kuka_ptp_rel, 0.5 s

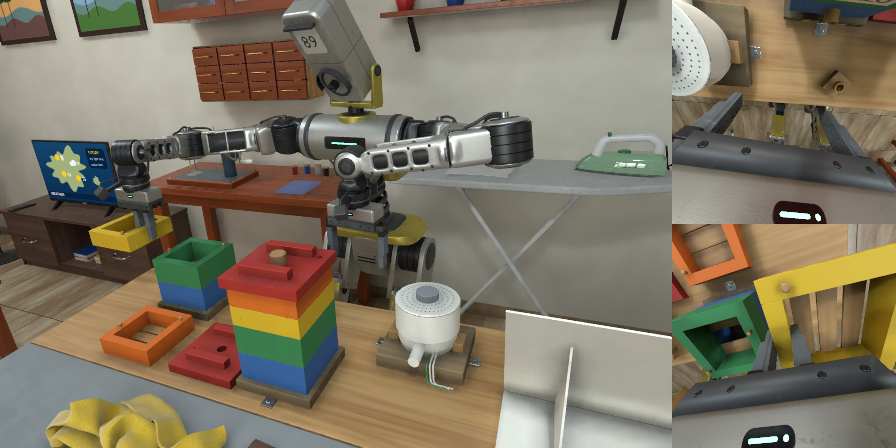R joints 81 70 -72 93 -93 99 19, 441 -405 187, 0 0 -100, 7 -100 0, 20. L joints 105 45 -103 128 -83 82 -101, 330 140 172, 0 0 -100, -5 -100 0, 110. Torso joints 411. Base. Camera 1100 568 607, -79 -49 -38, -50 86 -7

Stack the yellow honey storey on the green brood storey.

R: PTP_REL {A1 0.54, A2 2.20, A3 3.03, A4 15.85, A5 4.25, A6 3.80, A7 -35.02}
R: GRIP(0.0)
